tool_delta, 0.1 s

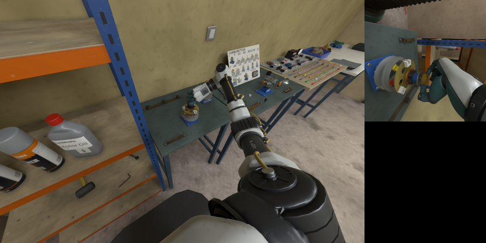R 51 458 592, -61 68 41, -56 0 -83, 18, tips 17 23 106, 17 68 107, 6 44 74, -10 40 66, -21 40 59. Base. Head -31 46. Camera 611, 1 73 68, 100 -1 0

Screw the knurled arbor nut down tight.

R500500500501500501484t501510497i502491496m500500497r500500497l500500497 B500500500
